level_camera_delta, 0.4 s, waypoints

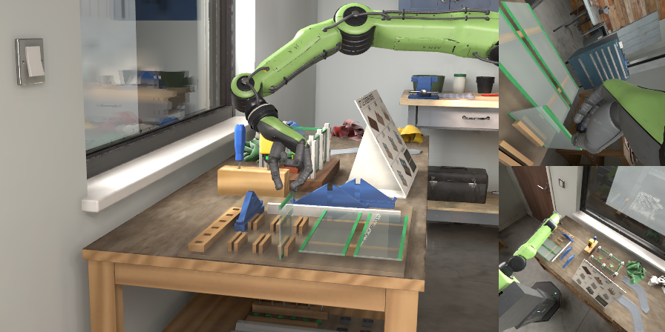R 78 303 1355, -11 86 -49, 96 -3 -26, 15, tips 15 32 124, 24 62 125, 7 62 125, -10 40 66. Base. Camera 451, 0 19 98, 100 0 0

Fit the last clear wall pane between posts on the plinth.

R500541500500500500501i500500500m500501500r500499500 B500500500
